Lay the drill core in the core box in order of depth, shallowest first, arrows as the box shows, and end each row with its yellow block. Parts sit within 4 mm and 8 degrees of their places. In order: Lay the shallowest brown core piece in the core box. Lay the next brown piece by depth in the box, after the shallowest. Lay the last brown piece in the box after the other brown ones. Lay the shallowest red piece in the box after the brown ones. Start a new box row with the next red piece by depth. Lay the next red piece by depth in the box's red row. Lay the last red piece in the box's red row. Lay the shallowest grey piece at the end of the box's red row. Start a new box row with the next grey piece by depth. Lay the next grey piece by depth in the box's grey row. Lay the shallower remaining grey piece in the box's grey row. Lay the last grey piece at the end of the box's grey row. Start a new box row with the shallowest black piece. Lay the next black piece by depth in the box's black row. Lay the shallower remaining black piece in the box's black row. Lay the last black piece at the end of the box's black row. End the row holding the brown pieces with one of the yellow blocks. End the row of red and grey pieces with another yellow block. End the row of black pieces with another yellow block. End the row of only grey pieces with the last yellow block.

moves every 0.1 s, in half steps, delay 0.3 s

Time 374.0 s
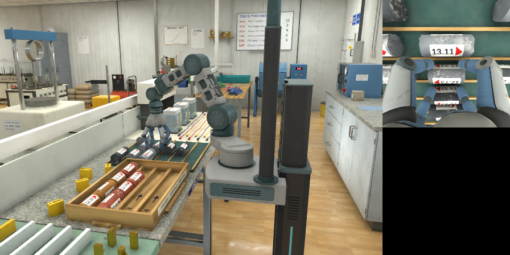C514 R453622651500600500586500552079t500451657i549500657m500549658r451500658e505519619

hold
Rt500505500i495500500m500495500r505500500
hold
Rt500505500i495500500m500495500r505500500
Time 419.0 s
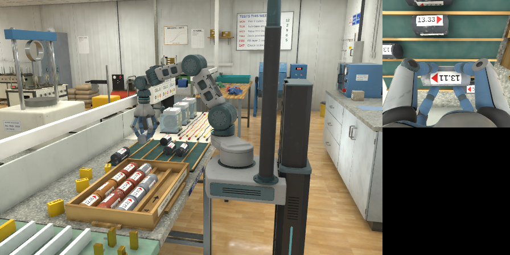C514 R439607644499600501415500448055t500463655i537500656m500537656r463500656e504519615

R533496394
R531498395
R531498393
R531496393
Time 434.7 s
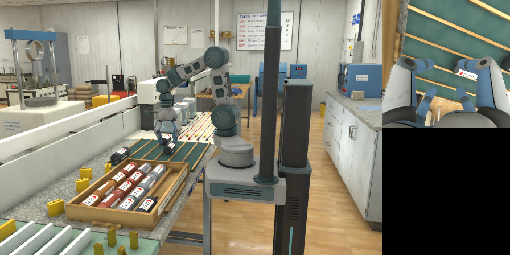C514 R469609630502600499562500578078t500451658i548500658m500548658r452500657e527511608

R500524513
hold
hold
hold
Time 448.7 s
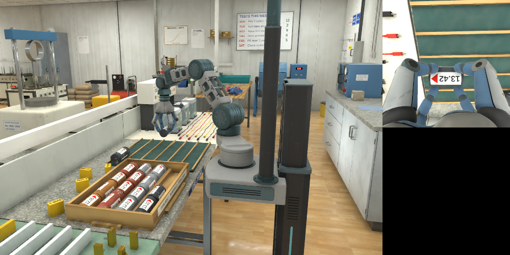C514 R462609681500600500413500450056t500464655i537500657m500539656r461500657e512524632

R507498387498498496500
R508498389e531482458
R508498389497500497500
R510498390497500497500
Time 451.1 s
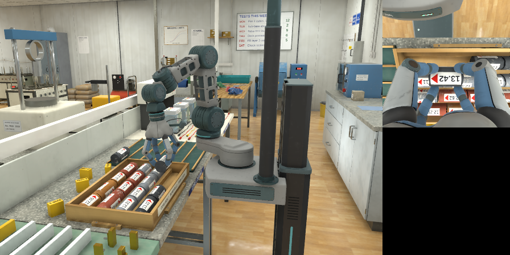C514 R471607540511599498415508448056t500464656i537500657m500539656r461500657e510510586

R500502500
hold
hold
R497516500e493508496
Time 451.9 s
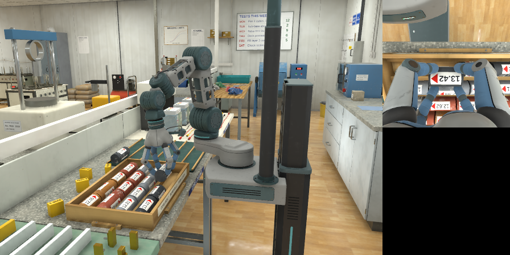C514 R471612531512599497415508448056t500464656i537500657m500539656r462500656e505512580

R501526498e489506485
R500512500e495504496
Re498502499
Rt500521492i462501480m499461480r539501480
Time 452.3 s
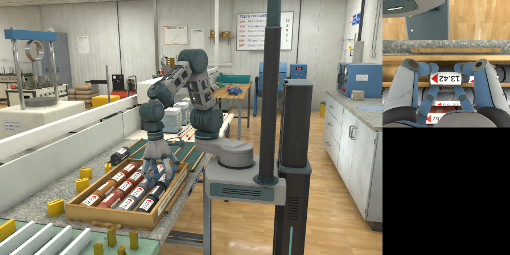C514 R471622530512599497415509448056t500464656i537500657m500539656r462500656e500514575

Ri462501480m499461480r539501480
R500500500t500516495i470501487m499470487r530501487
R500498500t500506499i489500497m500489497r511500497
R500494500t500499500i501500500m500501500r499500500
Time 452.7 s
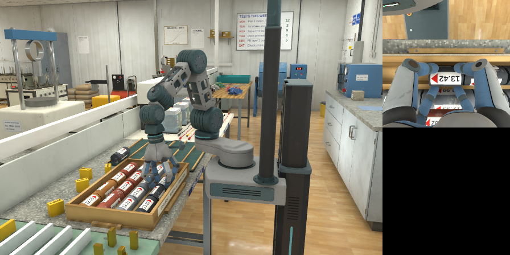C514 R471624530512599497415508448056t500464656i537500657m500539656r462500656e500514574

R497482500t500497500i503500500m500503500r497500500
R492464506t500495500i505500500m500505500r495500500
R482446521t500490500i510500500m500509500r491500500
R470438538502498501500t500492501
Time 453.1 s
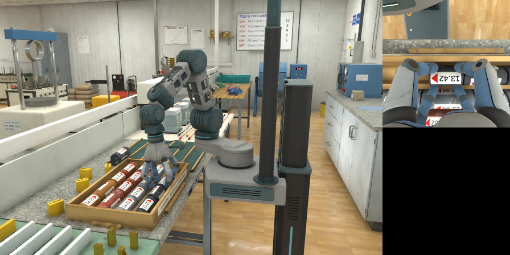C514 R471624530512599497415508448059t500462656i538500657m500540657r460500657e500514574

R458448559t500494501
R448466576500500503500i503500500
R442484587500500503500m500501501r499500501
R442494593502500504500
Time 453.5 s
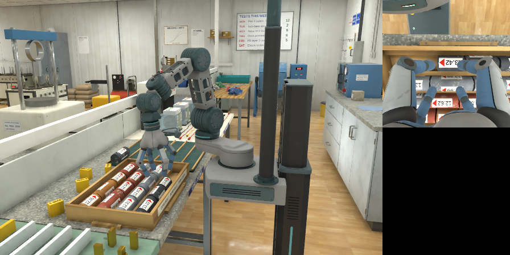C514 R466612536511599497415508447075t500453657i547500657m500548657r453500657e504512580

R441500591
R442502590503500503500t500499500
R442500590502500504500
R442500590503500505500
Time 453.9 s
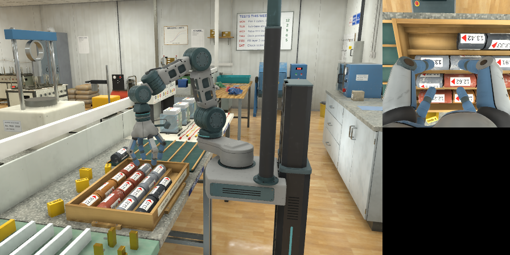C514 R454609554509600497415506447078t500452657i548500657m500549657r451500657e505512587

R442500593
R442500590502500504500e472516526
R442500590502500504500
R443500591502500504500
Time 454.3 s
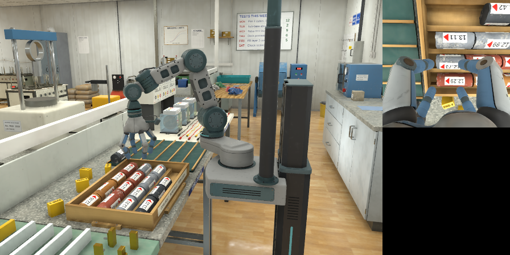C514 R443609572507600498415505447079t500451657i548500657m500549658r451500658e501514591

R440502588503498505500
R440502588503498505500
R442500590500500506500
R442502590500500506500
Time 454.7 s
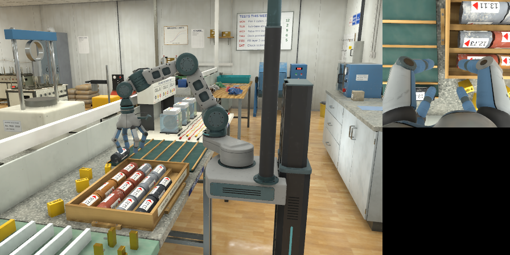C514 R430609592505600498415503447079t500451657i548500657m500549658r451500658e494517596

R444512587502500504500
R449524575502500504500
R464534551
R479536527503500503500
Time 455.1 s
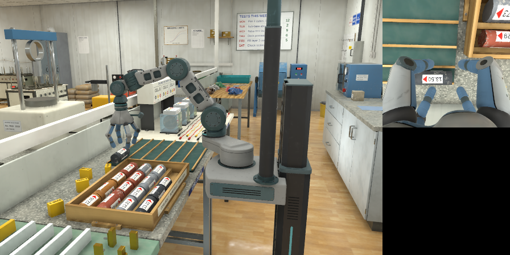C514 R418609611502600499416501446079t500451657i548500657m500549658r451500658e485523603

R492522509
R497508500
hold
hold
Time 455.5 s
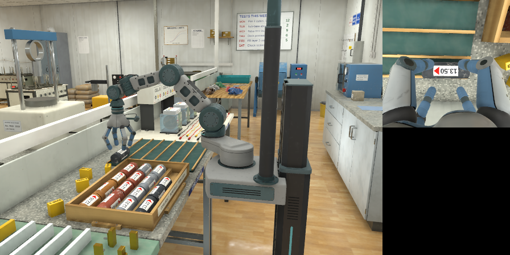C514 R410615623501600499416500446079t500451657i548500657m500549658r451500658e477530608

R500518500
R500536500500502500500
R502540501
R500532500
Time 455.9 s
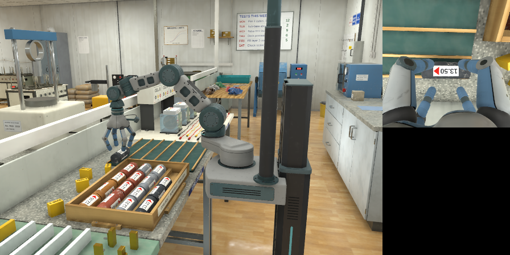C514 R410617624500600500416500446079t500451657i548500657m500549658r451500658e477530608

R501516498
R501506498
hold
hold
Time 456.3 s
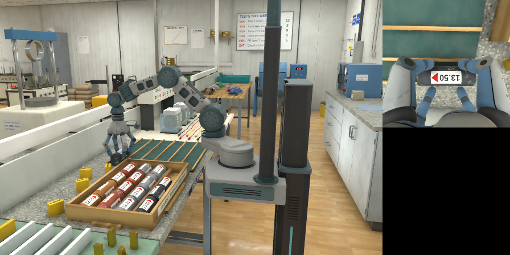C514 R410624624500600500415500447079t500451657i548500657m500549658r451500658e475532608

Rt500504501i496500501m500495500r505500500
hold
Rt500505500i496500500m500495500r505500500
Rt500506500i495500500m500495500r506500500
Rt500506500i494500500m500494500r506500500
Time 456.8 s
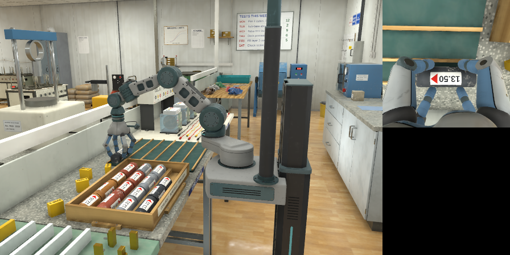C514 R410625624500600500415500447075t500453658i547500657m500547658r453500658e475532608

Rt500505500r501500500
R500500500t500502499i498500499m500498499r503500499
Rt500512496i483500494m500482494r519500494
Rt500522492i468500487m500467487r535500486
Rt500528488i459500480m500457480r543500479
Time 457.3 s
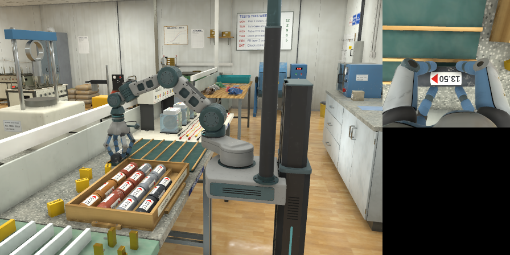C514 R410625624500600500415500447065t500459658i542500658m500543658r457500658e475532608

R500498500m500460481
R500488500
R500472500
R501444498m500463481
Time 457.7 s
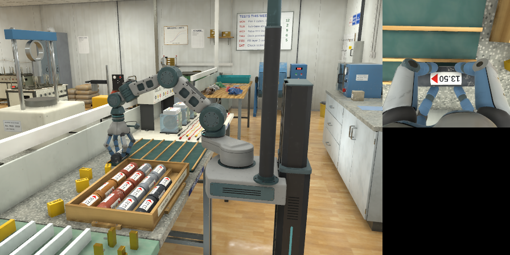C514 R410625624500600500415500447057t500462656i538500657m500539657r461500657e475532608

R506424492e528478495
R527422471
R553436448498500499500
R570460431498500496500
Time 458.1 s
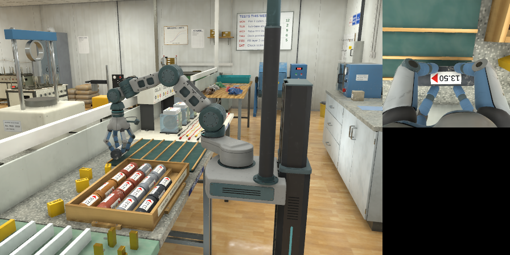C514 R410619624500600500415500447054t500464656i537500656m500537657r462500657e477530608

R576482426
R578494424498502496500
R579496423500502494500
R577498422500500494500
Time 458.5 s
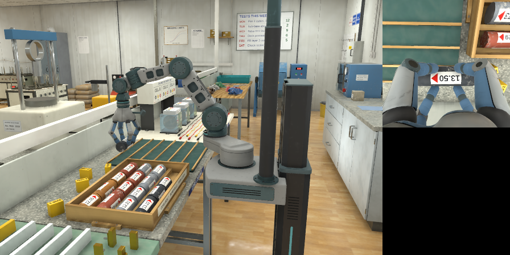C514 R422606612501600500415501447054t500464656i537500656m500537657r462500657e488522604

R577498422497500495500
R579496423497500495500
R579496423
R579498423500500494500
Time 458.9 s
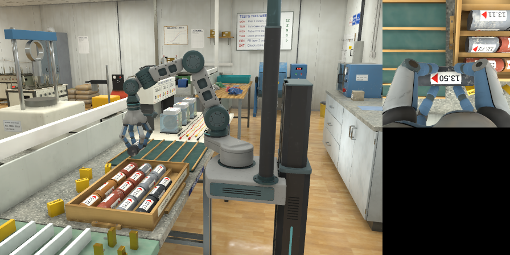C514 R438606595504600500415503448054t500464656i537500656m500537657r462500657e501515599

R579498423498500493500
R577498422
R576498423497500495500
R575502425t500523491
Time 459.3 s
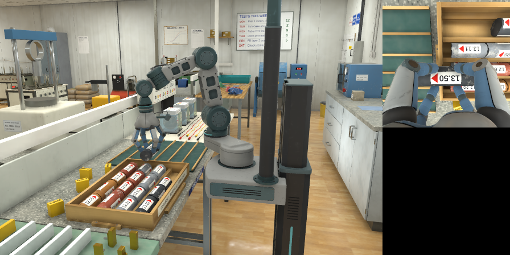C514 R455606579507600499415505448054t500464656i537500656m500537657r462500657e513511596

R570508431500500494500
R553518448
R531524466498500496500
R516516485
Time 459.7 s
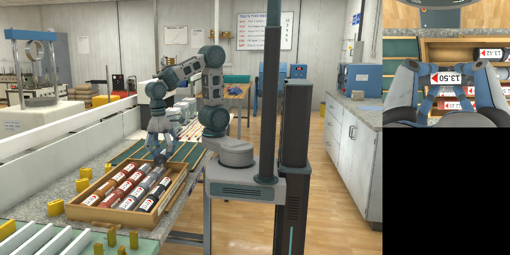C514 R469607564509600498415506448054t500464656i537500656m500537657r462500657e521510596

hold
hold
hold
R498516496
